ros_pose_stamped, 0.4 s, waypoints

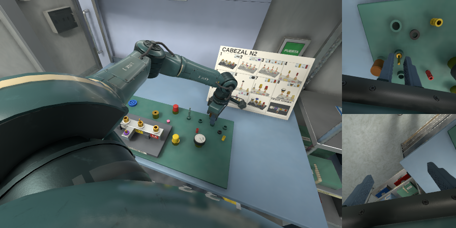R 358 -214 330, 0 0 -100, 0 100 0, 110. L 546 259 48, 0 1 -100, -99 -14 0, 21. Base. Head 47 46. Camera 84 59 561, 47 51 -72, 73 -68 0
right_pose: {position: {x: 0.3576, y: -0.2137, z: 0.3301}, orientation: {x: 0.000, y: 1.000, z: 0.000, w: 0.000}}
right_gripper: {position: 0.1100}
left_pose: {position: {x: 0.5461, y: 0.2588, z: 0.0479}, orientation: {x: -0.754, y: 0.657, z: 0.005, w: 0.003}}
left_gripper: {position: 0.0206}
base: {forward: 0.0000, left: 0.0000, turn_left: 0.000}
head: {pan: 0.823, tilt: 0.799}

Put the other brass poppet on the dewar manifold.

left_pose: {position: {x: 0.5456, y: 0.2586, z: 0.0468}, orientation: {x: -0.754, y: 0.657, z: 0.005, w: 0.002}}
left_gripper: {position: 0.0000}
base: {forward: -0.0003, left: 0.0000, turn_left: 0.000}
